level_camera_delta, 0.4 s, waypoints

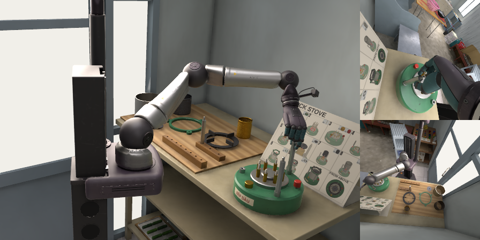R 457 581 1292, 0 100 1, 14 1 -99, 11, tips 14 28 124, 15 65 125, 7 45 63, -10 42 57, -22 41 52. Base. Camera 776, 2 37 93, 100 -6 0

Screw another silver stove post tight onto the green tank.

R499501500501378500503t500497501i500502500m500499507r500498507l500498506 B500500500
